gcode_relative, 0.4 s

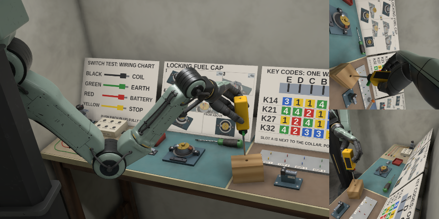R 337 -580 249, 5 -62 -78, 100 7 0, 36, tips 18 29 148, 27 83 150, 5 84 150, -16 84 146. Camera -899 -640 949, 86 21 -46, 15 -98 -16

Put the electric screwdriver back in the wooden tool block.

G91 G1 X-1.8 Y-4.9 Z-6.2 A0.0 B0.0 C0.0 S20.9
